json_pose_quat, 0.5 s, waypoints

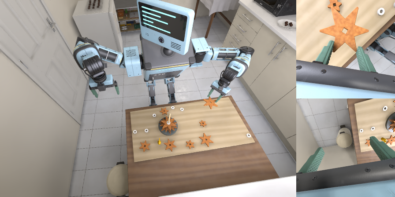R 392 -407 1152, 0 0 -100, 0 100 0, 110. L 383 290 920, 17 -28 -94, -85 -53 1, 55. Base. Camera 899 -219 1769, -57 4 -82, 14 99 -5
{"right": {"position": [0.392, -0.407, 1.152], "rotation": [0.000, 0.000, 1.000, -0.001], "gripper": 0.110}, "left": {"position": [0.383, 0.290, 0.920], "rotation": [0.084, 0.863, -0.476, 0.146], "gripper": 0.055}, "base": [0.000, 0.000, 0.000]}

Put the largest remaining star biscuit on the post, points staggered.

{"right": {"rotation": [0.000, 0.000, 1.000, 0.000]}, "left": {"position": [0.427, 0.118, 0.986], "rotation": [0.098, 0.824, -0.540, 0.140], "gripper": 0.049}}
